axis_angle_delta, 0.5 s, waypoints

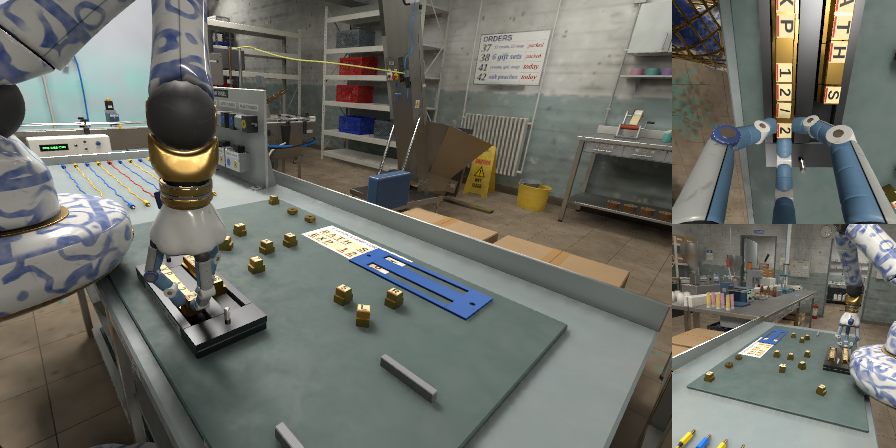R 260 -238 60, -1 13 -99, 89 -46 -7, 14, tips 0 -16 146, 15 8 146, -10 6 144. Base. Camera 123 -698 346, 61 71 -35, 76 -64 4

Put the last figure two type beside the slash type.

position: 0.0 0.2 -0.9; rotation: -0.68 -0.59 0.43 0.1; gripper: 0.0; thumb: 0.0 0.4 -0.2; index: -0.4 -0.5 -0.3; middle: 0.0 -0.2 -0.1
base: 0.0 0.0 0.0
